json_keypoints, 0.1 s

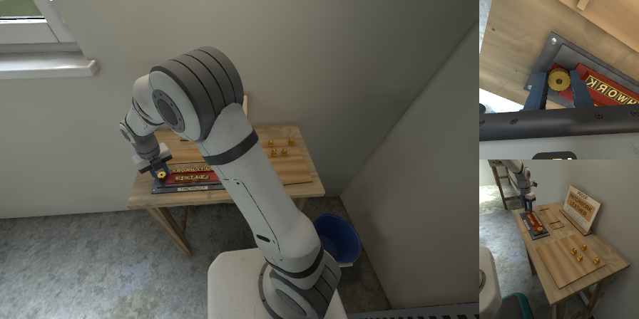R 451 382 840, 0 1 -100, 53 -85 0, 30. Camera 1 141 1419, 64 -7 -76, -11 -99 0
{"arm": {"points": [450.1, 381.3, 960.2, 437.4, 403.1, 840.3, 463.6, 360.8, 840.2]}}

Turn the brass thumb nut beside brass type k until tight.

{"arm": {"points": [449.9, 381.3, 960.4, 445.0, 390.6, 840.5, 455.6, 373.4, 840.4]}}
